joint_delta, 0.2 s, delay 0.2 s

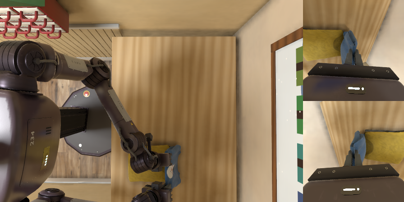R joints -1 5 -1 105 -36 -73 -57, 520 -178 1013, 44 10 -89, -89 -9 -45, 6. L joints 22 6 -54 90 -6 -80 -20, 505 -59 1014, 46 -4 -89, 88 17 45, 7. Torso joints 942. Base. Camera 439 143 2092, -2 2 -100, 99 12 -2

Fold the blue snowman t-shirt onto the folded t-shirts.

R473503505514493503502498 L488508483511506499510498 B500500500
